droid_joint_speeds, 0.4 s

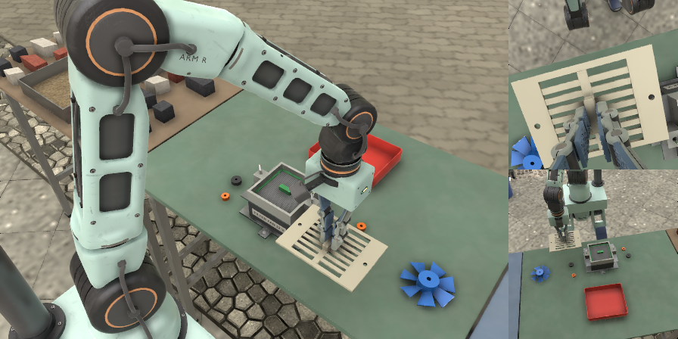R joints 15 9 -6 123 2 49 -23, 378 -130 145, 0 1 -100, -1 100 1, 11. Torso joints 326. Base. Camera -88 -404 812, 52 52 -68, 67 -74 -6

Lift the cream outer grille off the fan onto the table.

[0.09, 0.48, 0.02, 0.20, 0.12, -0.69, -0.17, 1.00, 0.000, 0.000, 0.000, 0.000]
